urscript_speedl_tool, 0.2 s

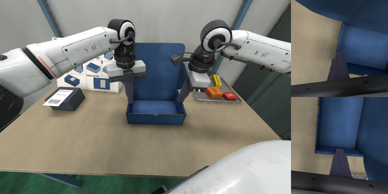R 159 318 338, -7 99 15, 4 -15 99, 0. L -67 320 335, 0 100 -1, 95 1 31, 0. Base. Head -25 42. Camera 418, 0 67 74, 100 0 0

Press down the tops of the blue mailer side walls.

speedl(in_tool([-0.004, -0.005, 0.039, 0.00, 0.00, 0.00]), a=5) # right
rq_move(255) # right
speedl(in_tool([0.004, 0.004, 0.041, 0.00, 0.00, 0.02]), a=5) # left
rq_move(255) # left
set_base([0.000, 0.000, 0.00])
set_head([0.00, 0.00])
